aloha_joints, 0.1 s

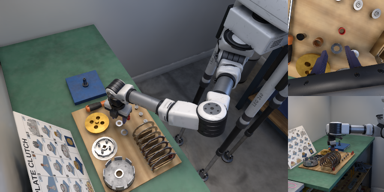R joints -40 97 103 106 83 75 82, 706 -104 58, -5 -4 -100, -57 82 0, 45. Torso joints 672. Base. Camera 932 410 933, -35 -52 -78, -87 49 7
[-0.703, 1.689, 1.794, 1.849, 1.450, 1.312, 1.426, 0.41, 0.672, 0.000, 0.000, 0.000]

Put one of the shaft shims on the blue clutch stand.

[-0.698, 1.664, 1.820, 1.838, 1.471, 1.294, 1.430, 0.41, 0.672, 0.000, 0.000, 0.000]
